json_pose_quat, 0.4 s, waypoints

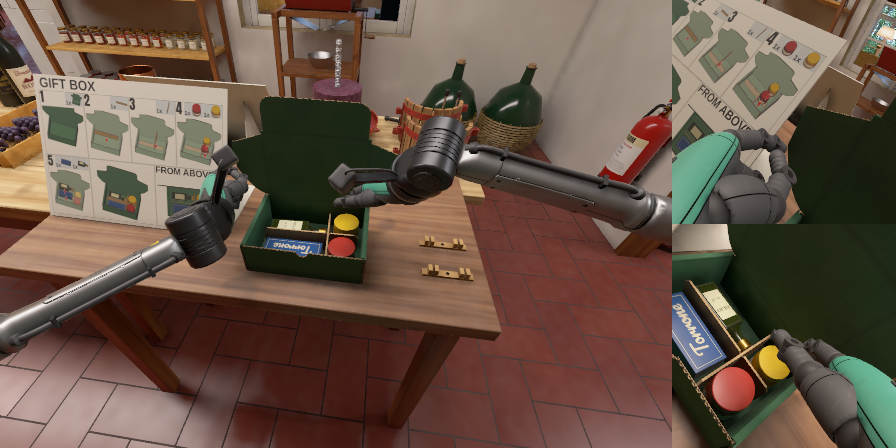R 503 -154 112, -9 -1 -100, 99 10 -9, 30, tips 65 98 77, 25 141 99, 4 146 110, -17 133 108, -40 111 96. L 643 53 125, 61 -60 -52, -73 -68 -7, 0, tips 33 -78 94, 29 -110 121, 5 -40 64, -10 -37 59, -22 -37 54. Base. Head -10 35. Camera 149 -15 484, 72 -14 -68, -17 -98 2
{"right": {"position": [0.503, -0.154, 0.112], "rotation": [0.031, -0.672, -0.740, 0.033], "gripper": 0.030, "thumb": [0.065, 0.098, 0.077], "index": [0.025, 0.141, 0.099], "middle": [0.004, 0.146, 0.110], "ring": [-0.017, 0.133, 0.108], "little": [-0.040, 0.111, 0.096]}, "left": {"position": [0.643, 0.053, 0.125], "rotation": [0.166, 0.793, -0.361, 0.462], "gripper": 0.000, "thumb": [0.033, -0.078, 0.094], "index": [0.029, -0.110, 0.121], "middle": [0.005, -0.040, 0.064], "ring": [-0.010, -0.037, 0.059], "little": [-0.022, -0.037, 0.054]}, "base": [0.000, 0.000, 0.000], "head": [-0.174, 0.612]}

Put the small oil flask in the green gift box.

{"right": {"rotation": [0.031, -0.672, -0.739, 0.034], "gripper": 0.000, "thumb": [0.049, 0.087, 0.090], "index": [0.029, 0.121, 0.116], "middle": [0.005, 0.054, 0.102], "ring": [-0.013, 0.063, 0.108], "little": [-0.035, 0.080, 0.100]}, "left": {"thumb": [0.034, -0.079, 0.095], "index": [0.029, -0.109, 0.122], "little": [-0.022, -0.037, 0.055]}, "base": [0.000, 0.000, -0.001], "head": [-0.162, 0.618]}
